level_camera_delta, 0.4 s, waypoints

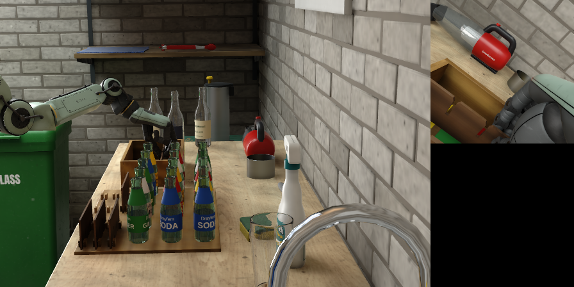R -174 494 2107, 18 98 1, 98 -18 5, 0, tips 19 46 148, 30 64 149, 8 63 149, -14 51 67. Base. Camera 1466, 0 22 98, 100 1 0

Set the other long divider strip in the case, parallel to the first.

R500502500500500500500t501512496i499495498m499496498r500500500 B500500500
